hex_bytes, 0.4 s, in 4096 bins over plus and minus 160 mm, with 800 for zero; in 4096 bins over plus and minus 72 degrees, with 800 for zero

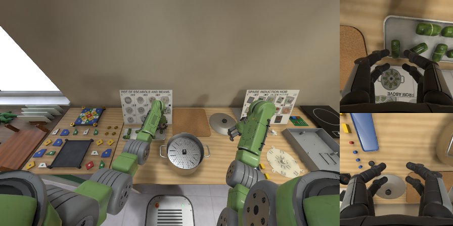R 411 629 342, 0 100 0, -100 0 0, 43, tips 18 -30 146, 18 30 146, -18 30 146, -18 -30 146. L -75 765 508, 0 100 7, -100 0 -7, 30, tips 18 23 147, 18 -23 147, -18 -23 146, -18 22 146. Base. Head 0 49. Camera 831, 0 76 65, 100 0 0

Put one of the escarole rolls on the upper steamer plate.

800800800800800800A7780080080080080080080080080080080080086F7D595D7FD7FB7F9C2C800800800800800800800800800800800800800800800800800
